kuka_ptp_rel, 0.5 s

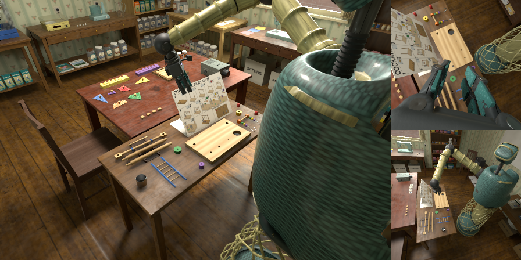R joints 120 23 54 101 -63 -88 15, 691 -92 420, -18 -34 -92, -75 66 -9, 37. Torso joints 804. Base. Camera -87 604 977, 56 -55 -62, -70 -72 0

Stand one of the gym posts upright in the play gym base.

PTP_REL {A1 -9.13, A2 -8.59, A3 -1.06, A4 -8.74, A5 -5.24, A6 1.84, A7 -11.16}
GRIP(37.0)
